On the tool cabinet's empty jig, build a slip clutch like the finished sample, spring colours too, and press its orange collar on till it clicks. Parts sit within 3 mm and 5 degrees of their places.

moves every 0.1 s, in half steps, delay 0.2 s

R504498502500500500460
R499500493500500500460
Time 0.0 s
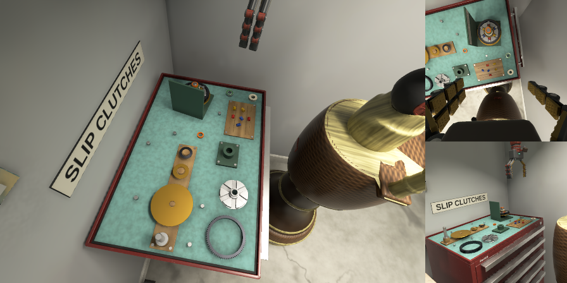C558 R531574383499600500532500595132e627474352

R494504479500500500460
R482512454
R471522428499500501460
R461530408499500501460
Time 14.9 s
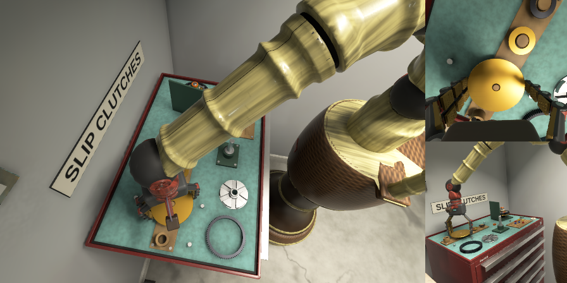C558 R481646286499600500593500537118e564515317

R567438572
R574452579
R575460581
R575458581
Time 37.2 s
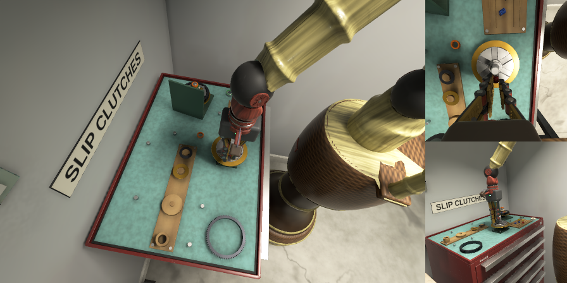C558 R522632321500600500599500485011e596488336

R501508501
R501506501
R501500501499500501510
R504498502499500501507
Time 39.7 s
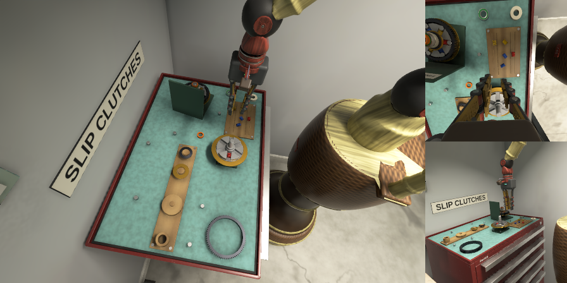C558 R527621360499600499599501484022e607482351

R513572567
R508562541
R504544519501502501500
R504522504
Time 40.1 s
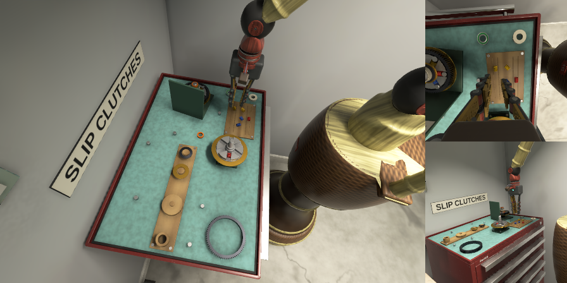C558 R530633377500600500598500483022e599486358

hold
hold
hold
R501492501500494500500
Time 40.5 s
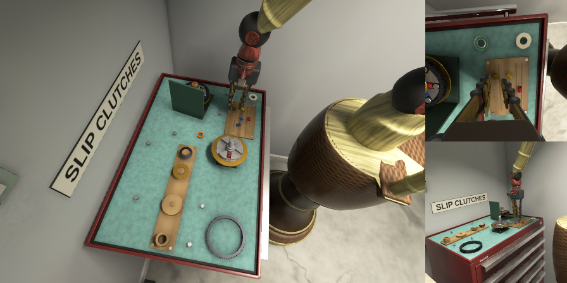C558 R530639379499600500598501482022e596489360

R500486503500488500500
R501474504500478500500
R504468507500468500500
R502476517500462500500
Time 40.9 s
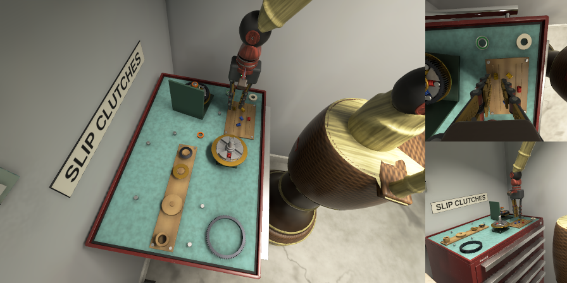C558 R530638379499600500599501486022e596488360

R501492524500462500500
R501512524499462499500
R499524517500464500500
R503524509500472500500
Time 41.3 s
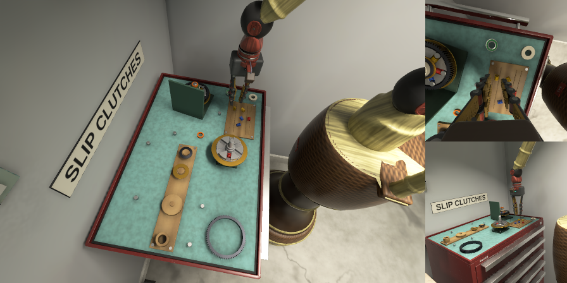C558 R530634382499600501599501510022e598487361

R501514501501482501500
R503504500
R503500500500498500500
hold
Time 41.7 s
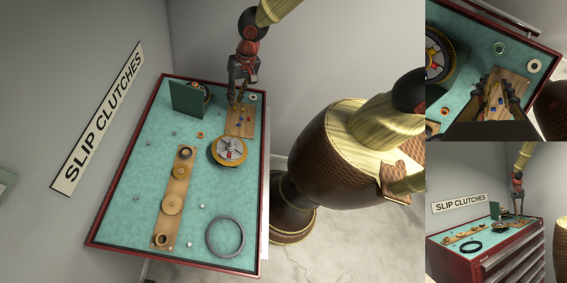C558 R530639384499600500595501530022e595489362

hold
R503492503500504500500
R503484500500508500500
R504472499500518500500
